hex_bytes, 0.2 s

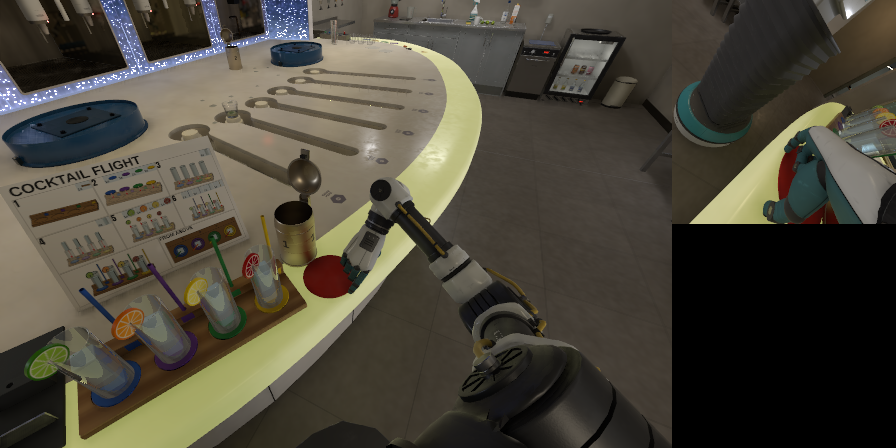R 58 581 447, -20 97 10, -45 0 -90, 50, tips 14 2 124, 15 91 125, 6 44 74, -10 39 65, -21 39 59. Base. Head -35 41. Camera 595, 0 67 74, 100 0 0

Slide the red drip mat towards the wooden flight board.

77E80081B8197F584593D80F88281080C78781080080080080180C7FA800800800800800800800800
